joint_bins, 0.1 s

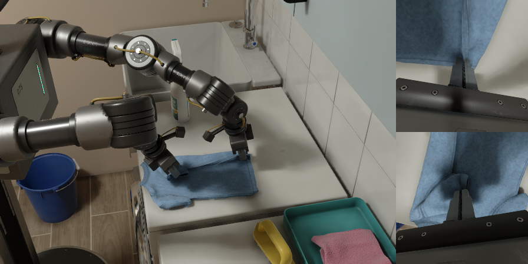R joints 103 6 -119 114 -51 -22 -21, 496 -8 31, 35 24 -90, 57 -82 0, 3. L joints 94 -17 -137 31 -66 27 -31, 700 74 27, 19 17 -97, -9 98 15, 2. Torso joints 705. Base. Camera 612 -1078 995, -3 80 -61, 100 2 -3

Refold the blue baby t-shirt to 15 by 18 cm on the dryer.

128 128 128 128 128 128 128 0 128 128 129 129 128 127 128 0 128 128 128 128
